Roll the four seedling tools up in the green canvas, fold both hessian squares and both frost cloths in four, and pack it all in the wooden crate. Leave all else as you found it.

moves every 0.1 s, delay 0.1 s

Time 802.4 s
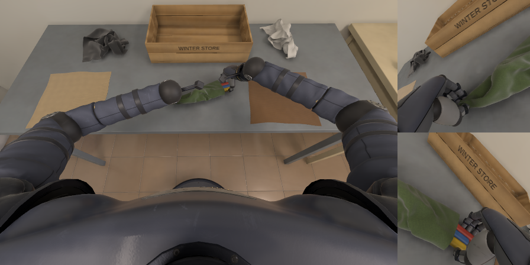C566 R534644379500600501466499594040t515522624i521578625m504578625r488578622l473574609e603585302 L473643356500600500532500405000t516452620i522439625m504442624r488444622l472442609e407594299 E500566

R502500500 L493497500500502500500
R503500500500501500500r499498500 L492497500500502500500
R504500501 L492497500500502500500
R504500501r500498500 L492498500500502500500
R505500502 L491498500500502500500
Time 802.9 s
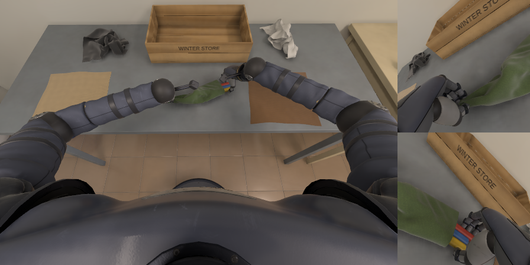C566 R535644379499600500466499594040t516522624i522578625m504578625r487578622l473574609e603585302 L470641356500600500528500404000t517452620i522439625m504442624r488444622l472442609e403592298 E500566

R506500502500502499500 L490498500500502500500i498512496
L490498500500502501500
R505500501 L490498500t501490496m501503499
R505500501t498521495 L493498500500501500500
R504500501500501500500 L495499500i499513496r500501500l500501500
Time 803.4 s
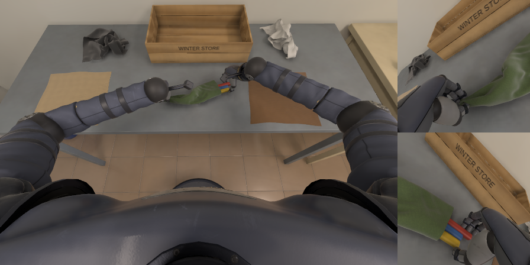C566 R536644379500600500467500594031t516528623i521574625m504576625r487577622l473574609e604585302 L466640356500600500524500403000t516452621i521439625m504442624r488444622l472442609e399591296 E500566

Rt501516496i499489498m500494499r500496499l500499500 Lm500504499
Rt500484504i500504502m500498501r500494500 Lt501489495
Lr500501500
Rr500498500 Li499514495l500501500
hold
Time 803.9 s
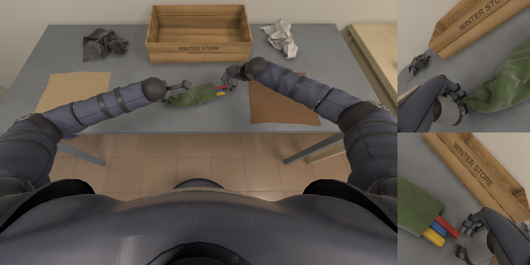C566 R537644379500600500468500595030t515525624i521570626m504571625r487571622l473573609e604585302 L466640356500600500524500403000t516452621i521439626m504443624r488446622l472444609e398591296 E500566

hold
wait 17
R501499501t500499500i500501500m500501500r500501500l500501500 Lt501490496i499513496l500499500
R502499501t500496500i500504500m500504500r500504500l500504500 L500501500t500499499i499507497m500500499r500497500l500496500
R503498501t500495500i500505500m500505500r500505500l500505500 L500502500t499514502i500498499m500494500r500491500l500491500
R502497501500501500500i500503500m500503500l500503500 L500502499500501500500t499515503i500499500m500496501r500492500l500493500
